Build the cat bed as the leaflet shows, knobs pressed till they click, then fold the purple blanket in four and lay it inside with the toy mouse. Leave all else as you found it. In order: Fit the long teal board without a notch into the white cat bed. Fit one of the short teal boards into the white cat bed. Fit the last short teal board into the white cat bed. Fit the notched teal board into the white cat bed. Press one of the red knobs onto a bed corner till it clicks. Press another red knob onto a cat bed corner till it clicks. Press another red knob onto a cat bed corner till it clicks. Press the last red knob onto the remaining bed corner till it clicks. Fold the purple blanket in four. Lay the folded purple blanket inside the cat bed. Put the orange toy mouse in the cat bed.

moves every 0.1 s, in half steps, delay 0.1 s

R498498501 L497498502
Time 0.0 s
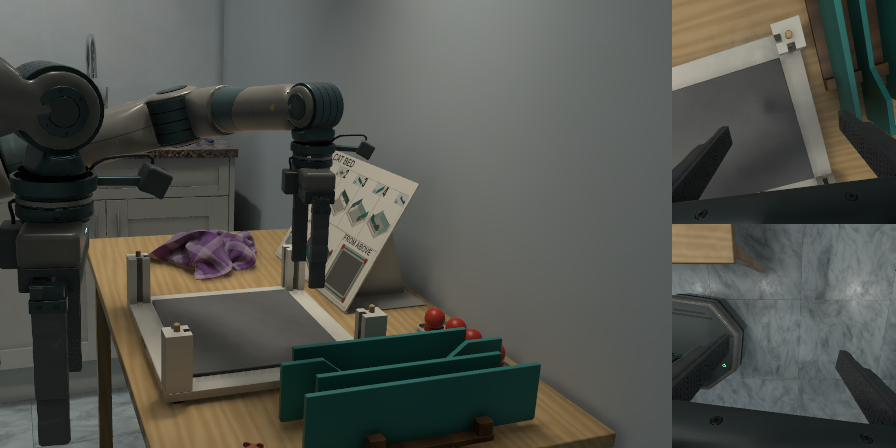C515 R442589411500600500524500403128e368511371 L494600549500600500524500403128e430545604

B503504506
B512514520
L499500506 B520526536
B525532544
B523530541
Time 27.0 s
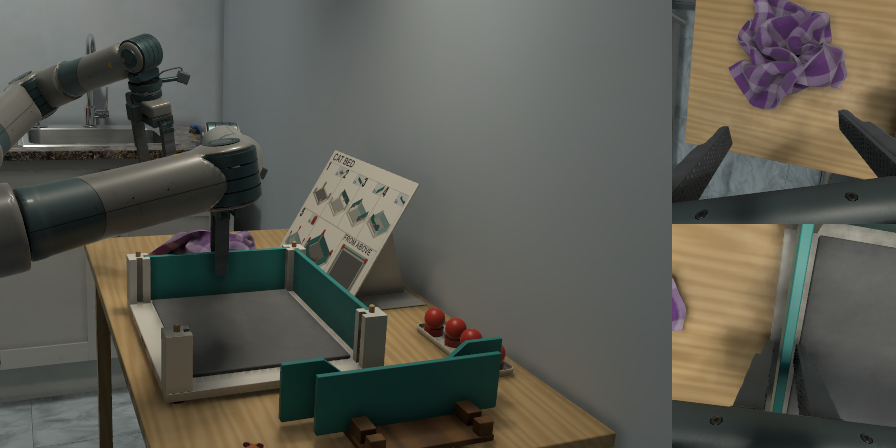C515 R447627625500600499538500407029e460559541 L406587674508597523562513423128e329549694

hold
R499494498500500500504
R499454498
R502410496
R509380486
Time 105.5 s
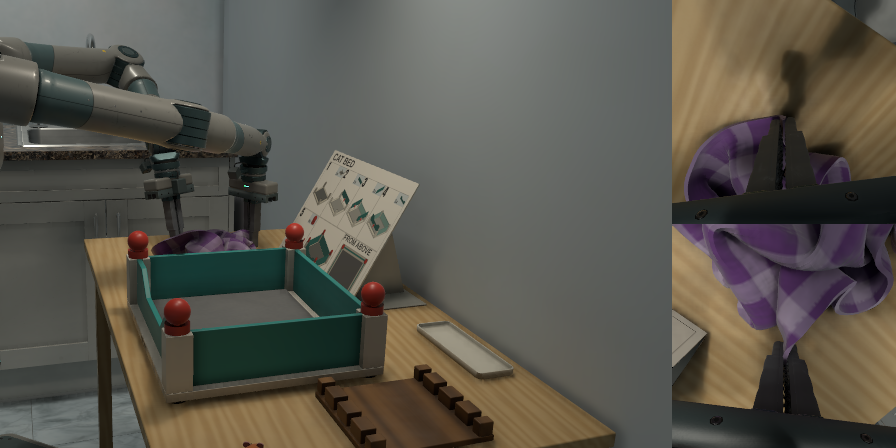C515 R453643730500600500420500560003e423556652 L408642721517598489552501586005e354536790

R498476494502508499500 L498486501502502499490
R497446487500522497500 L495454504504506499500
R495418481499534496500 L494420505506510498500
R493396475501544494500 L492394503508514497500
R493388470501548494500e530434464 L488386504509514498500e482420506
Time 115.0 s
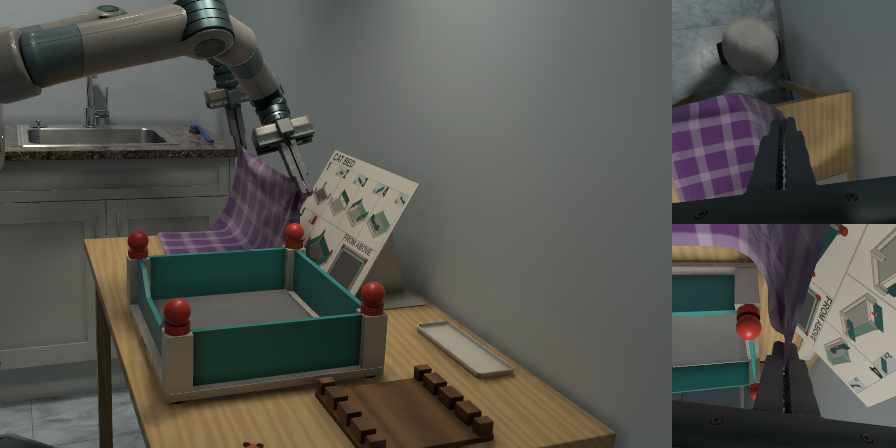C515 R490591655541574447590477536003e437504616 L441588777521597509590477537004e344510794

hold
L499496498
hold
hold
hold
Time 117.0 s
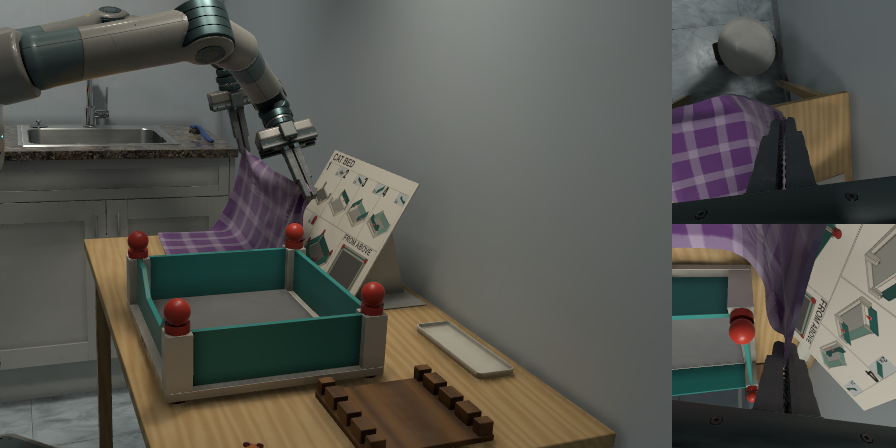C515 R492592655541574447590476537003e438507617 L442589778522597509590476537004e345511793

hold
hold
R461520482500500503500 L465520484498502501500
R423542468499500506500 L430542471498502504500
R393562456499500506500 L401564460499500506500
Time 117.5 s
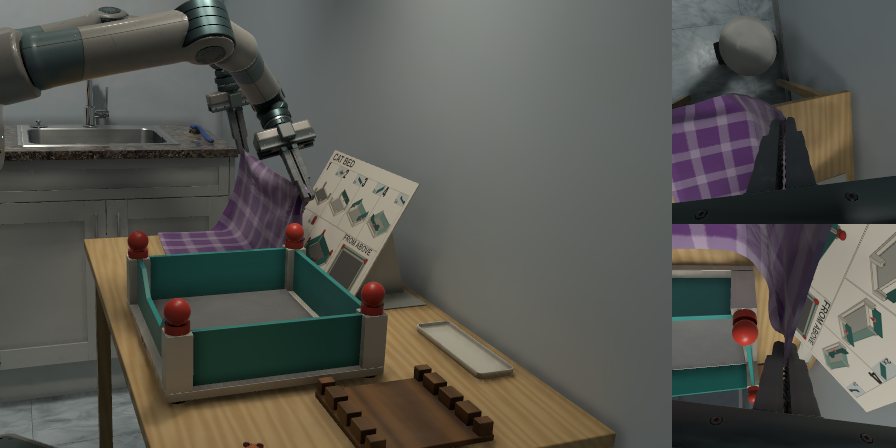C515 R489593654541574447590477537003e438507616 L440591777522597509590477537004e345511793

R381570453498500507500e509518473 L390572455498500507500
R380576451498502507500e510526480 L385576455
R380578451498502507500e509530488 L384580453496502505500
R382582452 L384584453496502505500
R385584452499502506500 L386588454e465538520
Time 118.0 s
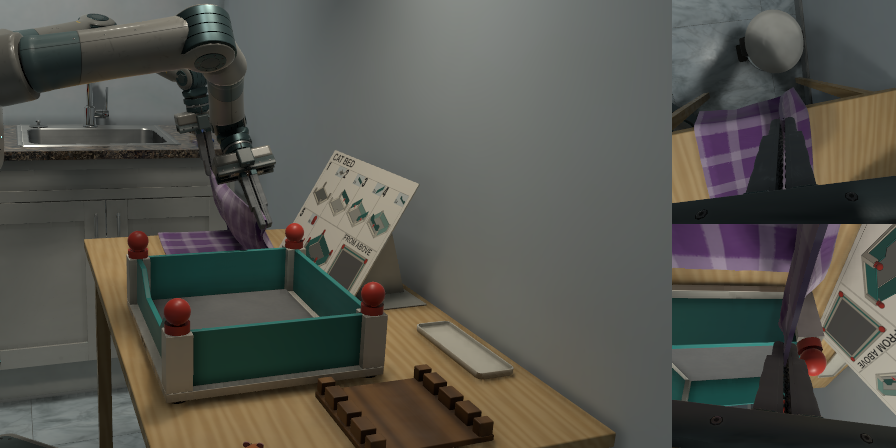C515 R466608645539575446590480538003e440510610 L418606768519598508591480537004e334516800

R389588454 L390594455498500504500
R393592456 L397598458500500503500
R397596458 L401604460
R405598462 L411606462
R430592471 L434600473e498556504
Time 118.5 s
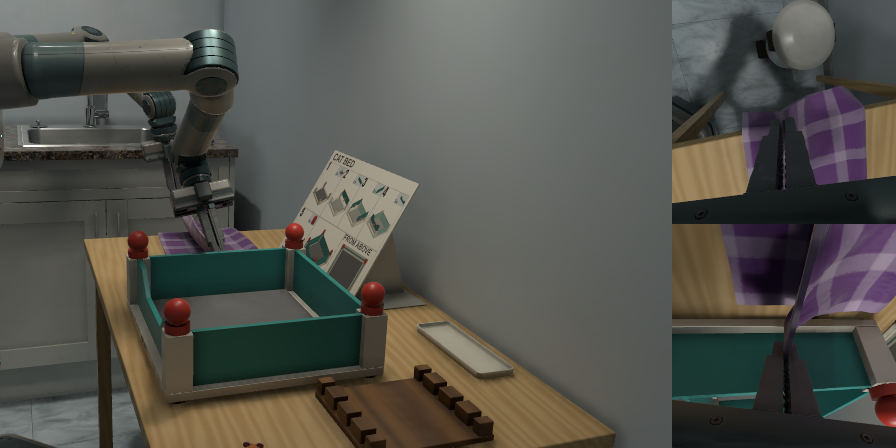C515 R445626637537575446591482537003e442521610 L397626760517598507591482537004e326525804

R458580482e502574509 L461586482
R480554490e501556502 L483558491e508536497
R492530493501500502537 L494530495498500501536e510514497
Le508500497
R499502498500500500500 L498500497
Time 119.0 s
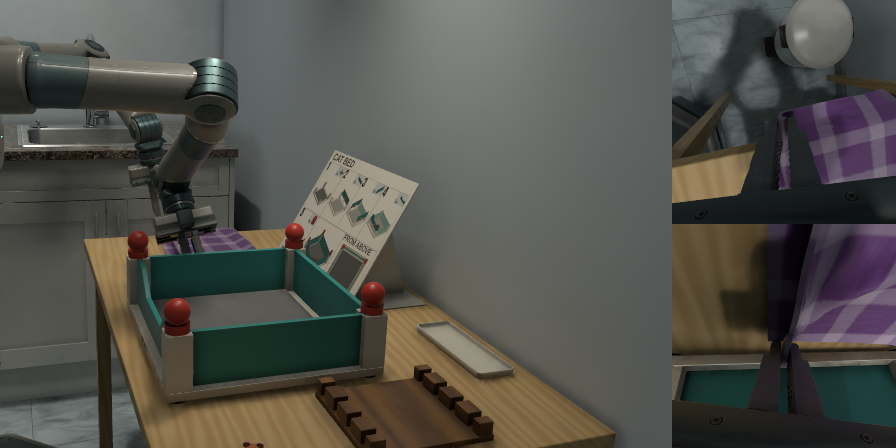C515 R438639634537575446591482537023e442534612 L391640757516598507591482537025e325534805

hold
R497492500 L498492497
R488456507 L494452492
R481422517501502502504 L489414483502502499500
R483418533507514500500 L492414476503510500503
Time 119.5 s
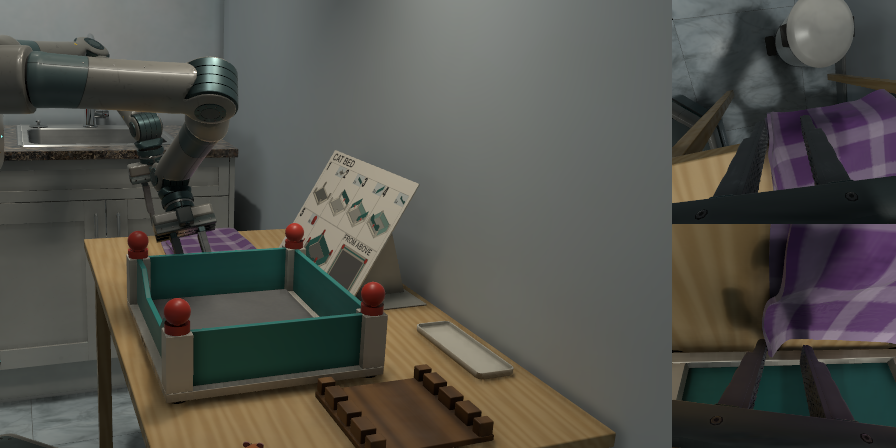C515 R437636634537575446591483537041e442533612 L391636757516599506591483537040e325533805

R491440547512526499504 L498440471504518502505
R503468560516536498500 L506470468505524504500
R511486570517542499504 L513484465505528504503e541484484
R513494576519544498500e495506526 L516490462504532502500e544484482
R511494577519544498505 L517492459504532502503
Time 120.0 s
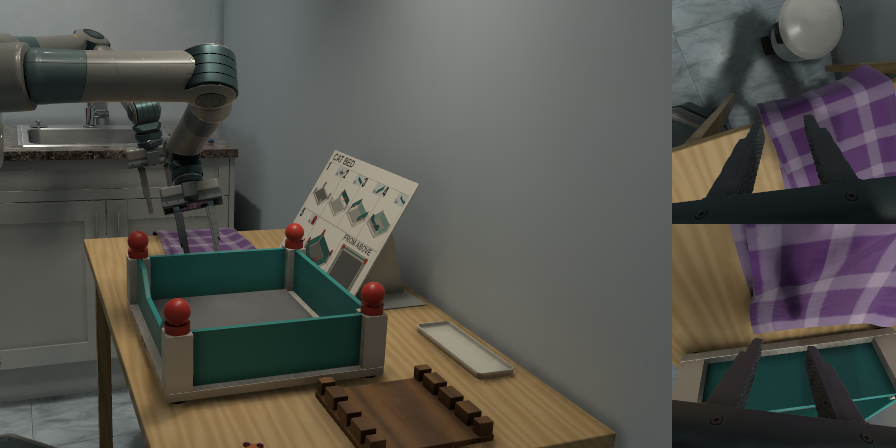C515 R437627645526580446596480517052e442527613 L391627751516599507596483524048e327527804

R512494579520544497500 L516494458504534502500
R512496579520544497504 L516496455504534502504
R515496579520544497500 L518496454505534504500
R514496580520542497504 L521496451505534504503
R514496580520542497500 L521496451505536504500
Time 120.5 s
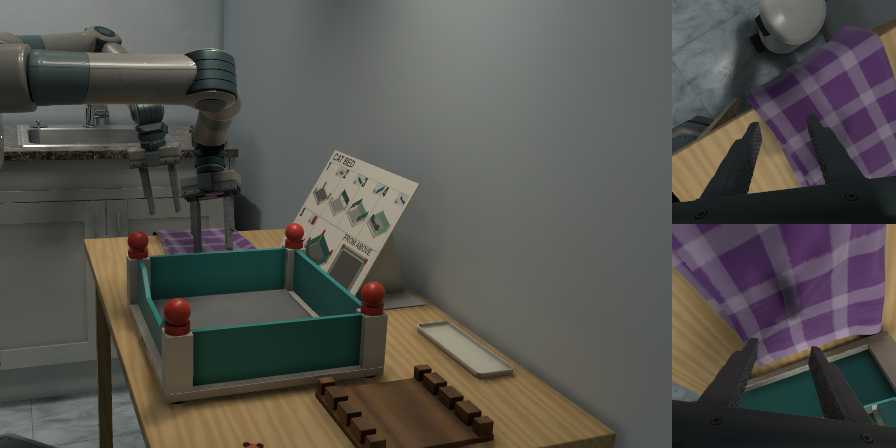C515 R439626662511586451596478484065e441529618 L395626743516599506599484500058e336524800

R514496580520544497504 L521494451504536502503
R515494582519544498500 L520494450504538502500e554488466
R516494581520544497504 L520494450505538504504
R516496581520544497500e491512537 L521496449505540504500
R515496582520544497505 L523496447507540502504
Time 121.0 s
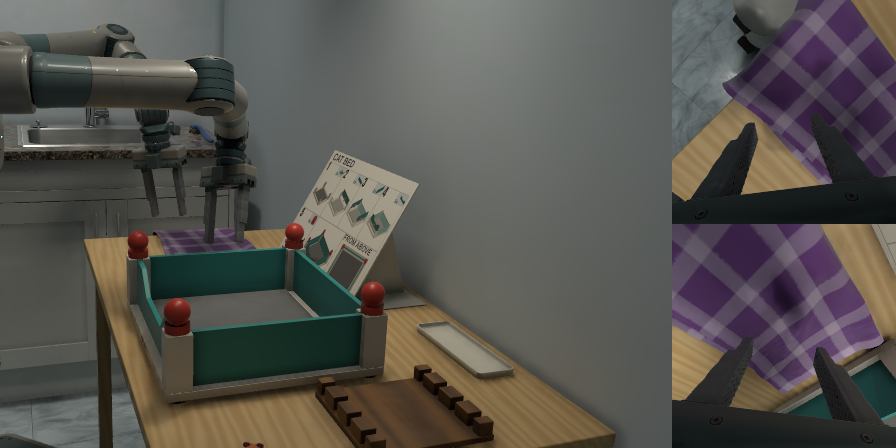C515 R442625678499592461586481453073e439533624 L399625734515599505596487475065e347522794

R518494582520544497500 L523494447507540502500
R516494583520544497504 L521494446507542502504
R518494582520544497500 L523494445505542504500
R518494582520544497504 L522494443505544504504
R516494583520542497500 L525494443505544504500e552488453
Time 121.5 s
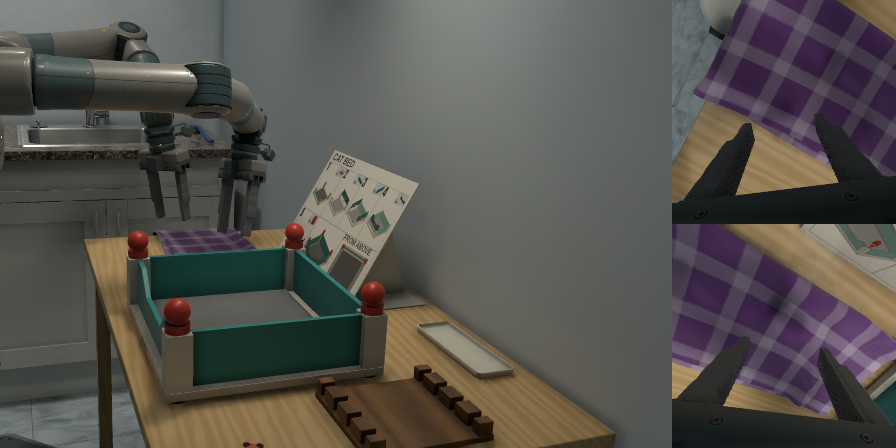C515 R446625695490597476567488427086e437535631 L404625723514599505585491448077e357520787

R518494582520542497504 L523496442507544502504e554488449
R519494584520544497500 L525496441507544502500e553488447
R518494579519542498500 L524496439507546502504
R514494557513530497500 L527494439505546504500
R506496531509518498500 L525494438505548504505
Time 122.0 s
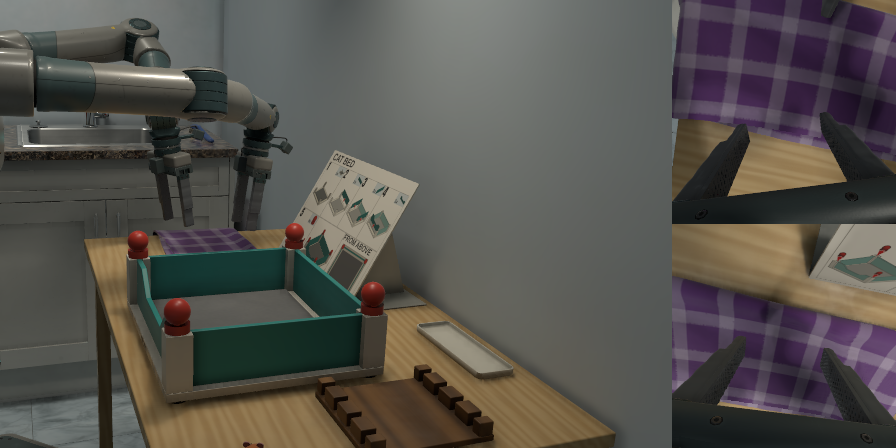C515 R449624712487599491542498409090e434538637 L410624712514599506565495424085e368518777

L527494437505548504500
L525494438507546502500
L518496454504534502500
R499498498 L511496474
L503498490
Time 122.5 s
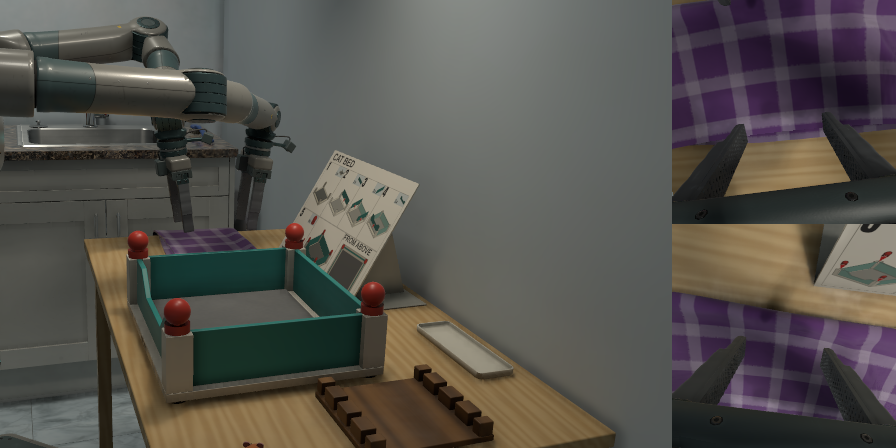C515 R450624715487599495537500407090e433539639 L415624701513599505540500408090e376517766

hold
hold
hold
hold
hold
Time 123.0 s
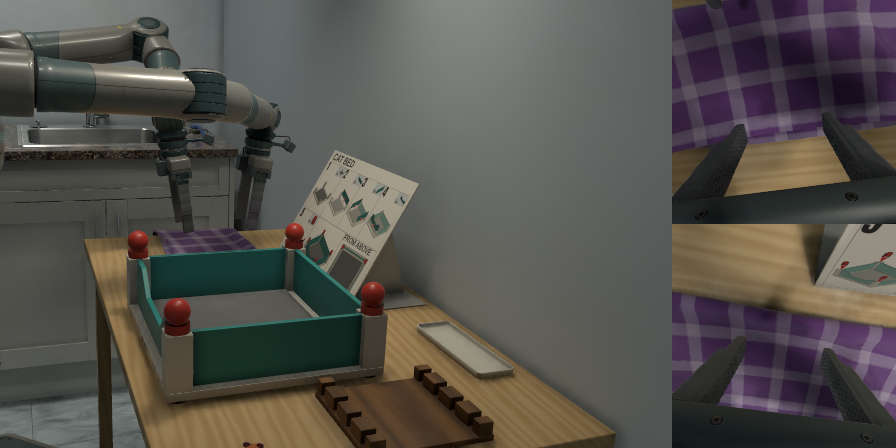C515 R450624715487599495537500407090e433539639 L415624701513599505538500407090e377517766

hold
R496496498 L497498500
hold
hold
hold
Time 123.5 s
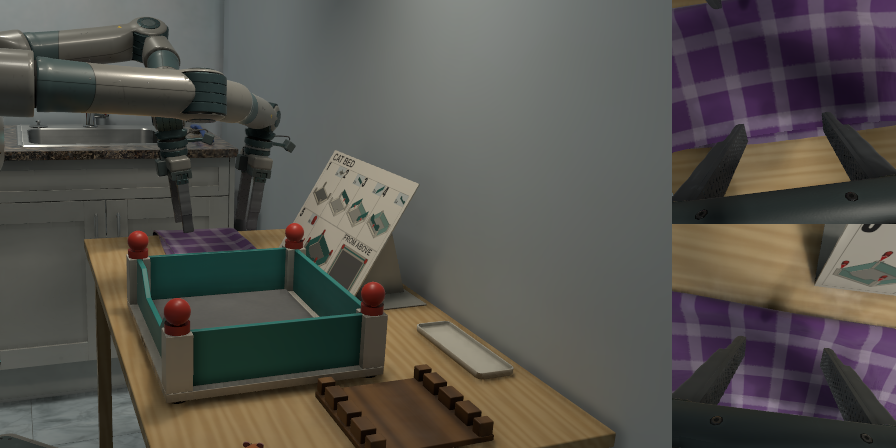C515 R450624715487599495537500407090e433538639 L415624701513599505538500407090e377517766

hold
R502544499 L496546498502502499500e513530487
R504586502 L495588496
R503604500e479568531 L495604496
R503590500 L497590500
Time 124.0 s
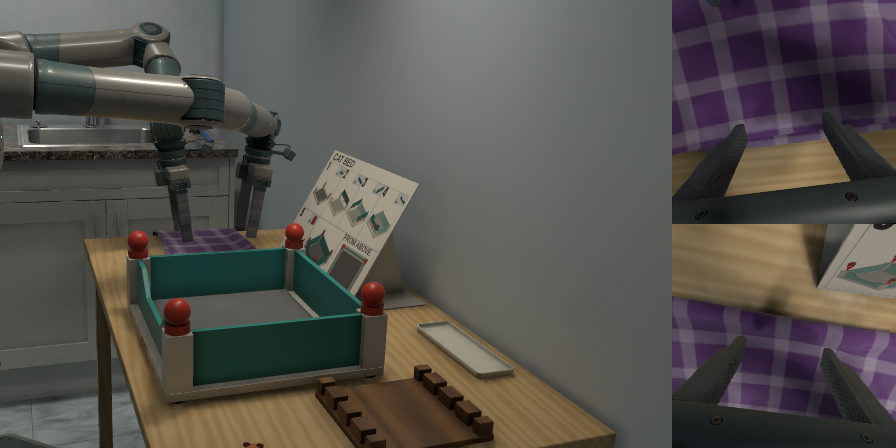C515 R450631715487599495537500407090e433542640 L415632700513599505537500407090e378520765

R502560499 L497560500500500500500
R498536497500500497487 L496536498500500500487
R498518497 L498518497
R499512498500500500490 L498510497500500500490
R499508498500500500490 L499508498500500500490
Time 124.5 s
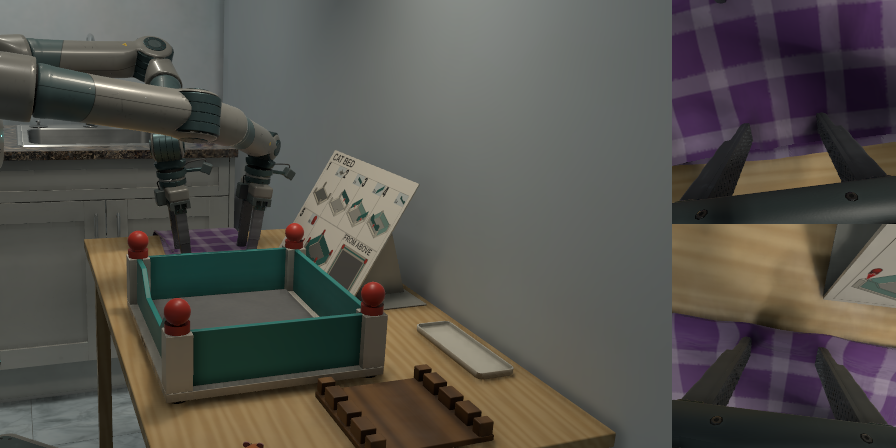C515 R451641715487599495537500407067e430549642 L415641700513599505537500407076e380529763

R499506498500500500490 L497508500500500500490
R499506498500498500490 L497508500500498500490
R500506497500498500490 L497508500500498500490
R500506497500498500490 L497508500501498502490
R500506497500500500490 L497508500501498502490
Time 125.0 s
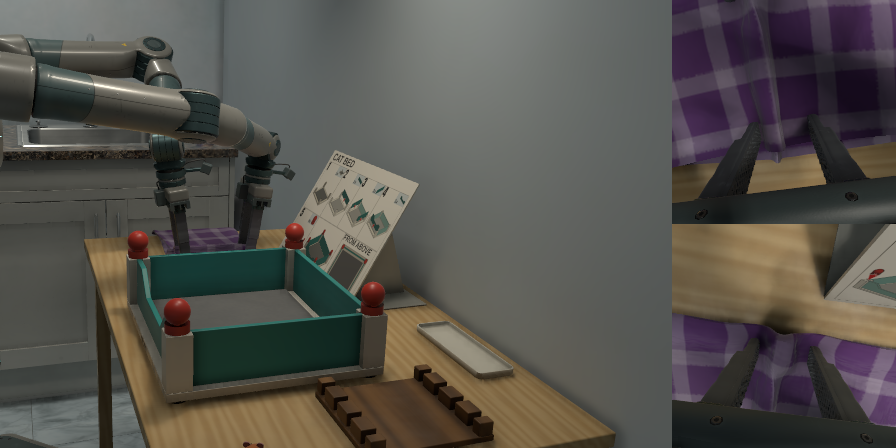C515 R451641715487599495538500408048e430550643 L415641700514599505538500407049e380529764

R499506498500500500490 L497508500500500503490
R499506498500500500490 L497506500498500501490
R499506498500498500490 L498506501500500500490
R499506498500498500490 L497506500500498500490
R499506496500498500490 L497506500500498500490
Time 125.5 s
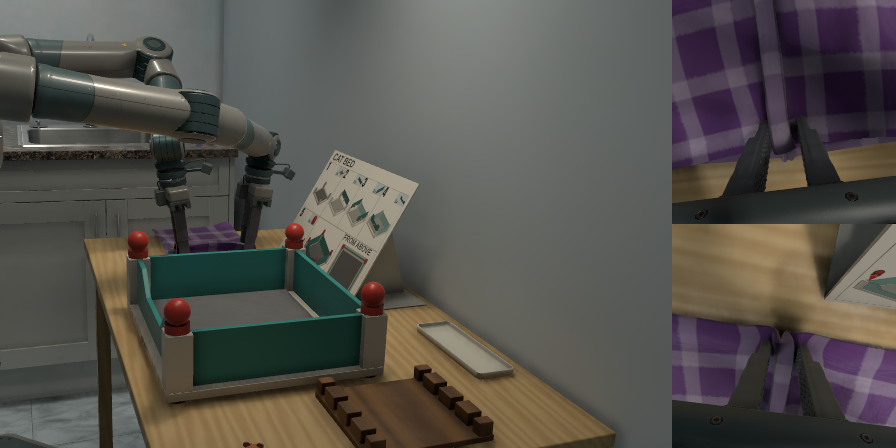C515 R451641715487599495538500408030e430550643 L415641700513599505538500408028e380529764

R499504496500500500490 L497506500500498500490
R499498496500500500490 L497498500500498500490
R499484496500500500490 L496484501501500502490
R498444494500500500492 L494444499501500502493
R495398494500500500493e516434485 L493400498500500500493
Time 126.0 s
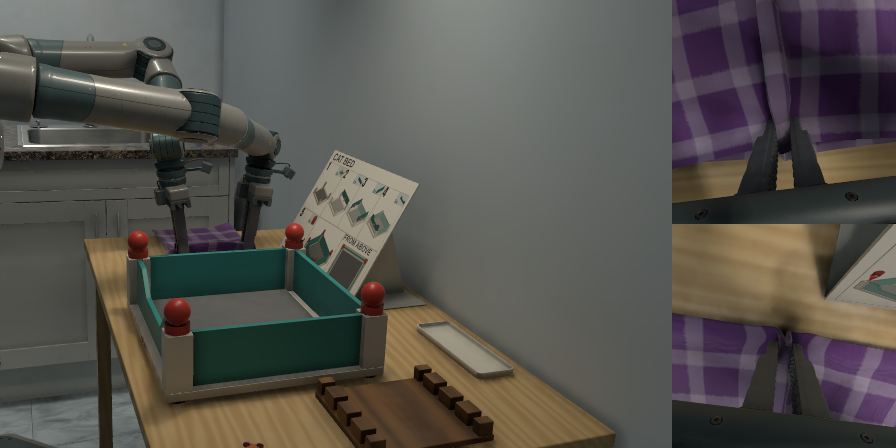C515 R451640715487599495539500408011e430549642 L415640700513599505539500408012e380529764

R492362496500500500495 L492364496500500500494
R491348494500500500494 L491350494500502500494e473394511
R489346496500502500495 L491348494500502500494e469392509
R491346494500502500495 L491348494
R490346493 L488348494
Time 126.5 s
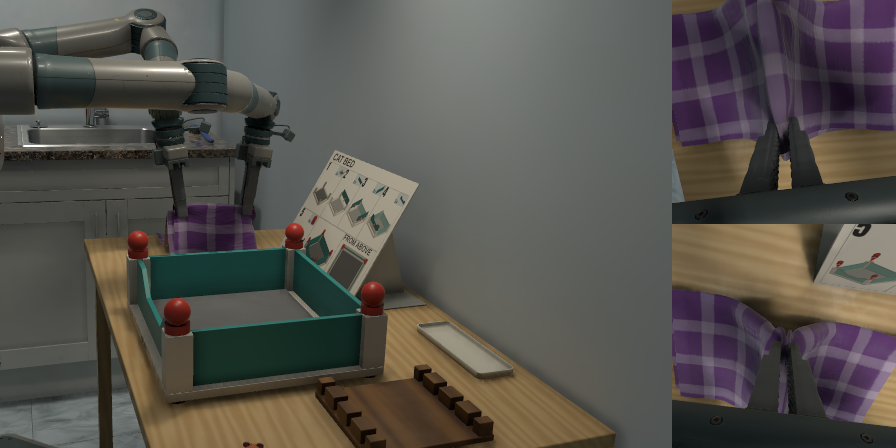C515 R450614715487599495539500408009e434534638 L414614700513599505538500408011e376511766

R484348492e497416490 L482348493
R470350487e496414485 L470352487
R455356481e496414478 L454356480501502502500
R439362473e497416470 L438364475
R431376469 L430376471
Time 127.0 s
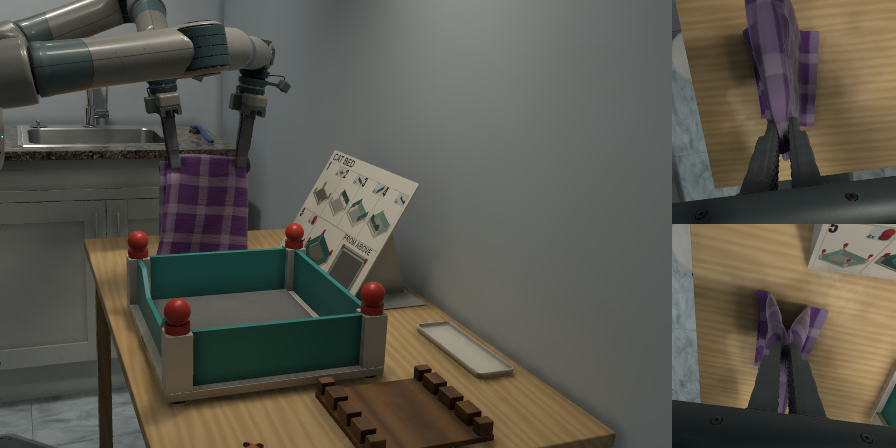C515 R445585713487599495538500408009e434516634 L409584698514599505538500407011e367492767

R445412474 L445414477
R466450486 L466452486
hold
hold
R499498498
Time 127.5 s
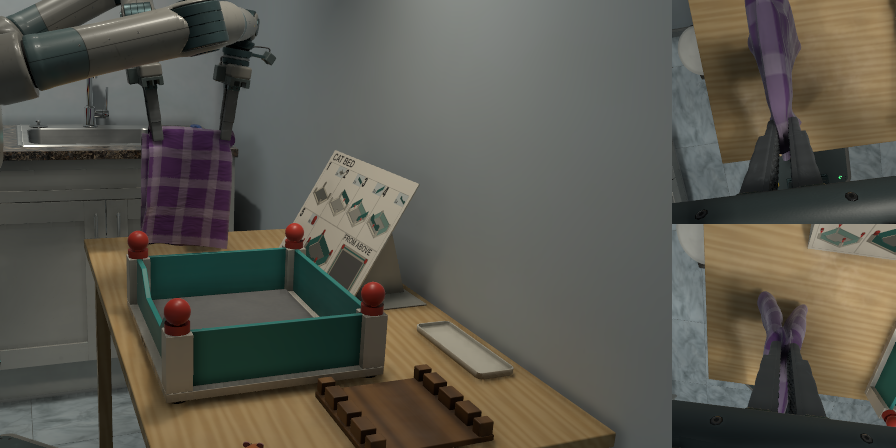C515 R437571710487599495538500408009e434505629 L401571695513599506538501407011e361481766

hold
hold
hold
hold
hold
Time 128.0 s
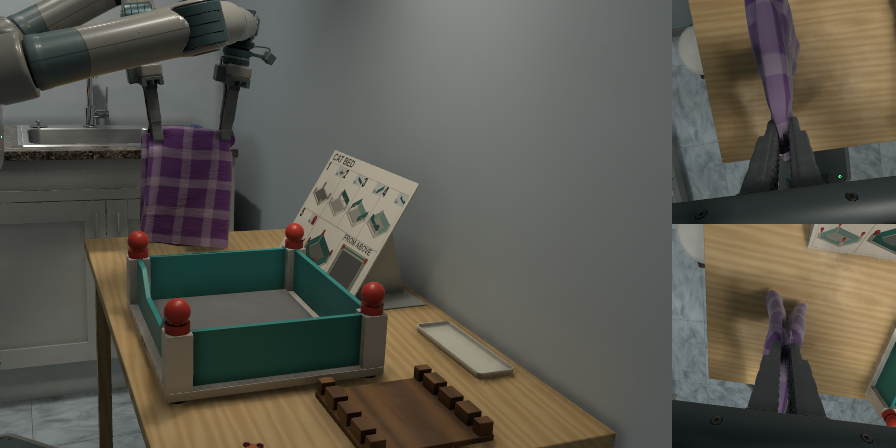C515 R437571709487599495538500408009e434505628 L401571695513599506538501407011e361481766

L498498497
hold
hold
hold
hold
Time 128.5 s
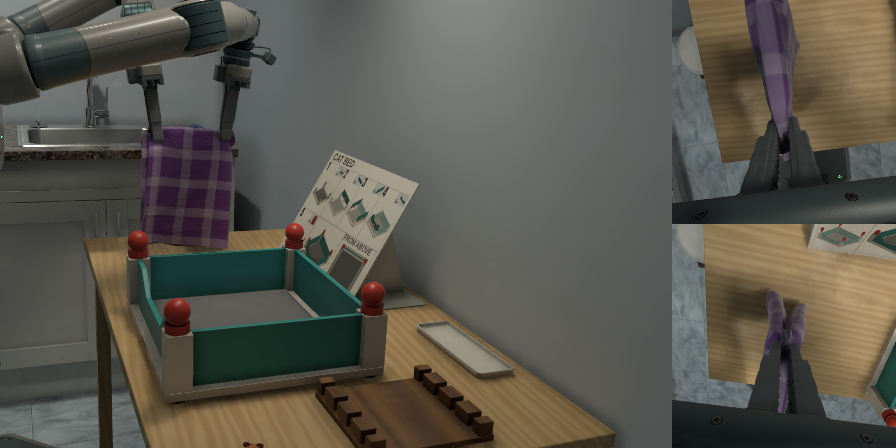C515 R437571709487599495538500408009e434505628 L401571695513599506538501407011e361481766

hold
hold
hold
hold
hold
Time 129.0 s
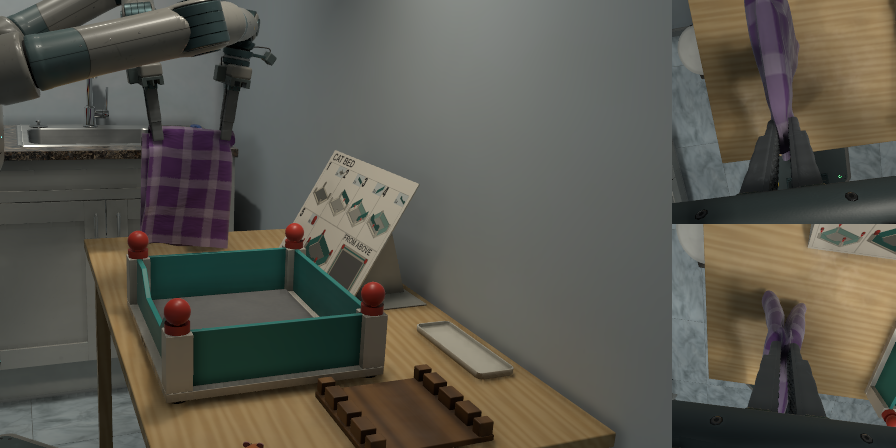C515 R437571709487599495538500408009e434505628 L401571695513599506538501407011e361481766

hold
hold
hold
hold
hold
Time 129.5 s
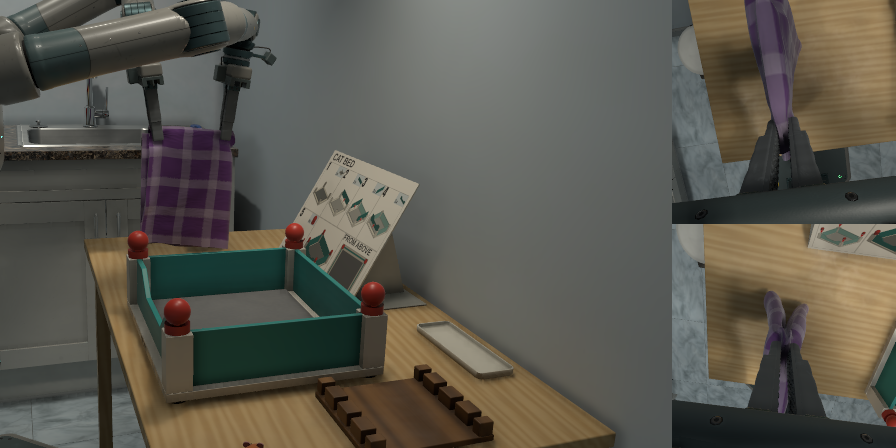C515 R437571709487599495538500408009e434505628 L401571695513599506538501407011e361481766

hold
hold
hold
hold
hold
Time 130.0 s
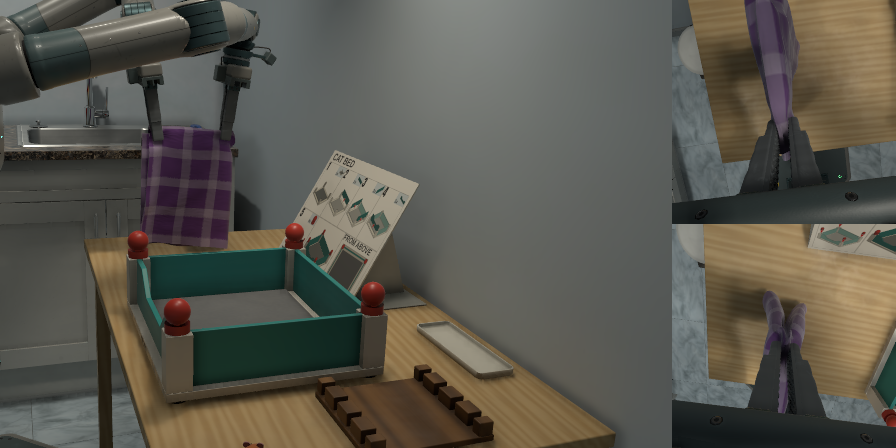C515 R437571709487599495538500408009e434505628 L401571695513599506538501407011e361481766

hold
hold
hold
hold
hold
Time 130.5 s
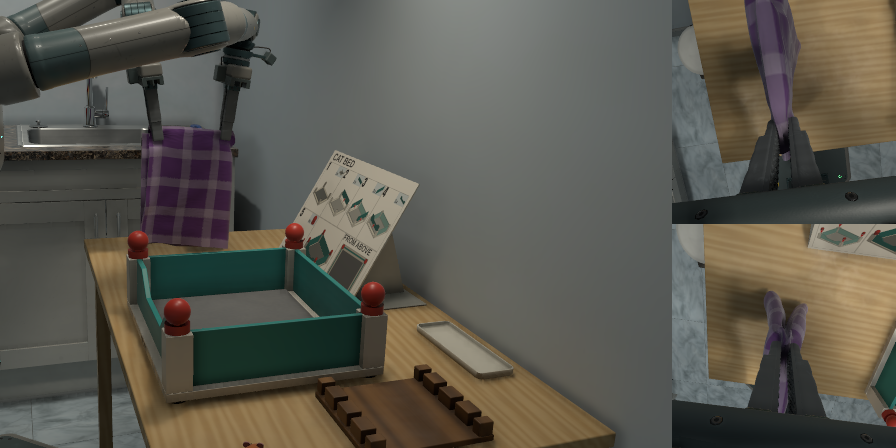C515 R437571709487599495538500408009e434505628 L401571695513599506538501407011e361481766

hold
B500499500
B500493500
B500483500
B500472500
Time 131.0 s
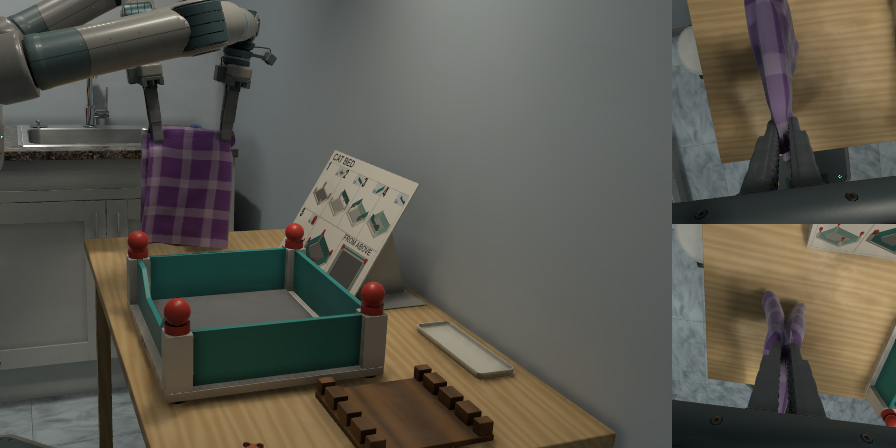C515 R437571709487599494538500408009e434505627 L401571694513599505538500407011e361481765

L501498489500500500500 B500463500
B499455500
B499448500
B500443500
B500438500
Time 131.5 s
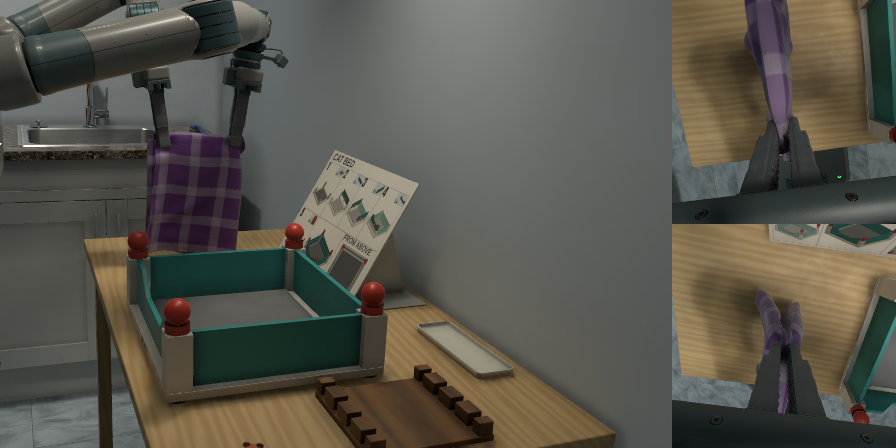C515 R446571685487599495538500408009e442505607 L410571671513599505538500407011e369481745

B499435500
B499433500
B500433500
B500434500
B499437500
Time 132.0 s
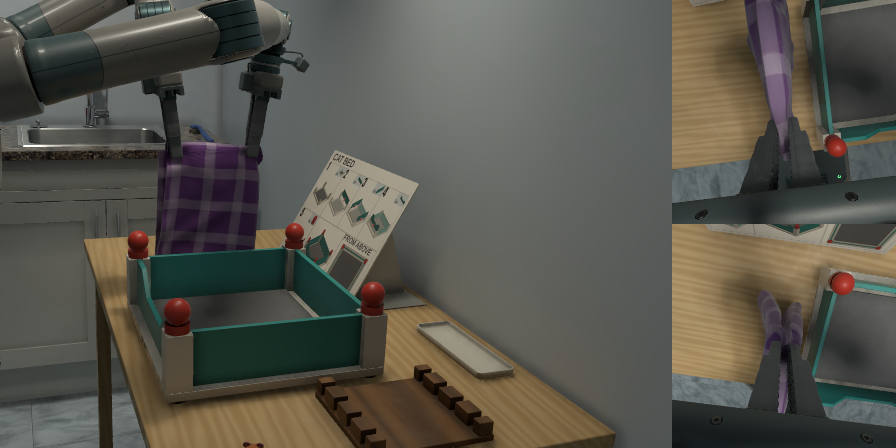C515 R460571652487599495538500408009e456505574 L424571637513599505538500407011e382481712

B499441500
B500447500
B500454500
B499462500
B499471500
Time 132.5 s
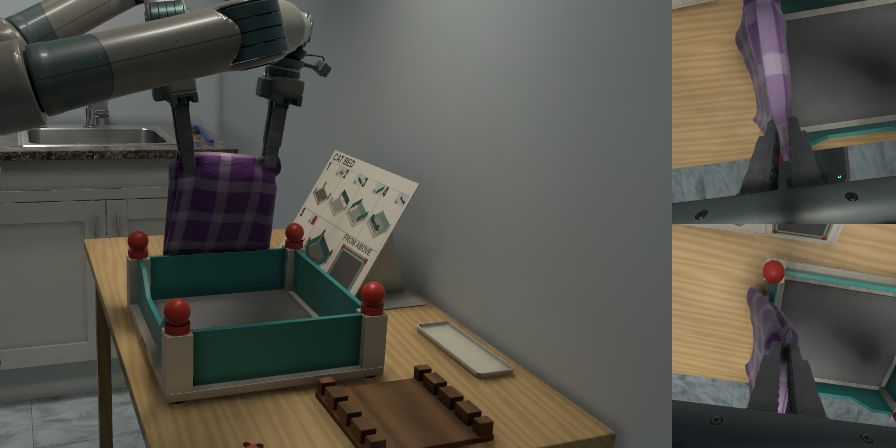C515 R471571624487599495538501408009e467505545 L435571609513599506538500407011e394481683

B500480500
B500490500
hold
hold
hold
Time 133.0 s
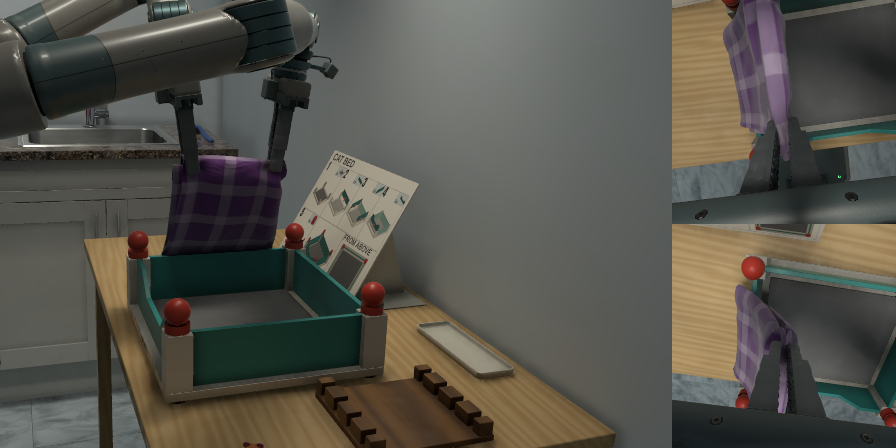C515 R474571617487599495538500408009e470505536 L437571603513599506538500407011e397481674

hold
hold
R499498496 L499498496
hold
hold
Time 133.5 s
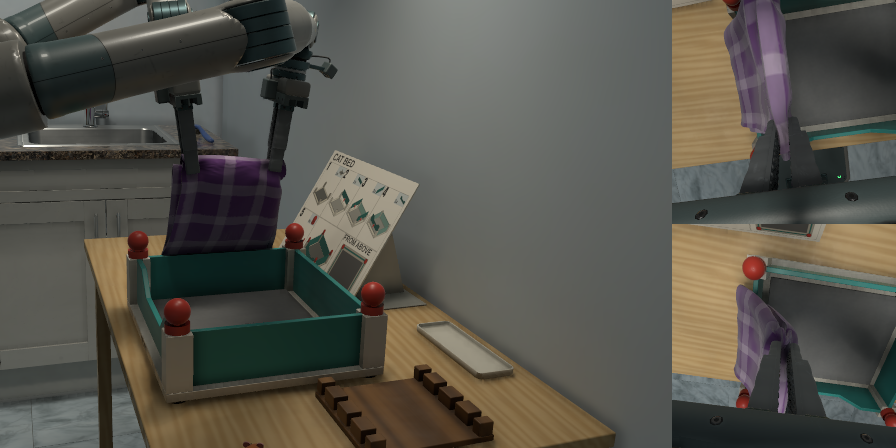C515 R473571617487599495538500408009e470505537 L437571603513599505538500407011e397481674

hold
hold
R510528470 L510528470
R521558441 L521558441
R531582418 L531584418
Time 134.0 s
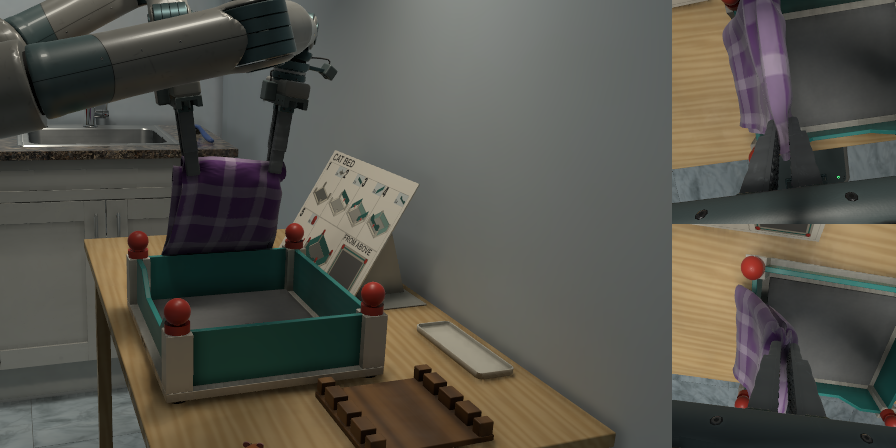C515 R474573616487599495538500408009e471506536 L438573601513599505538500407011e398481674

R535592408 L535592408e588550415
R534594406 L535594408
R531596408e525552421 L531594408
R530596411e520550424 L530596411499500498500
R532598413 L530598411
